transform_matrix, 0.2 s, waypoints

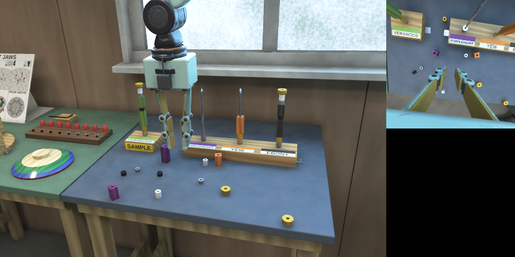R 854 -69 107, -2 0 -100, -100 2 2, 30. Base. Camera 562 721 515, 27 -87 -41, -96 -28 -5
matrix: -0.019 -1.000 -0.022 0.854 -1.000 0.019 -0.004 -0.069 0.004 0.022 -1.000 0.107; gripper: 0.030
base: 0.000 0.000 0.000

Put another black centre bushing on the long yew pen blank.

matrix: -0.017 -1.000 -0.001 0.905 -1.000 0.017 0.002 -0.044 -0.002 0.001 -1.000 0.095
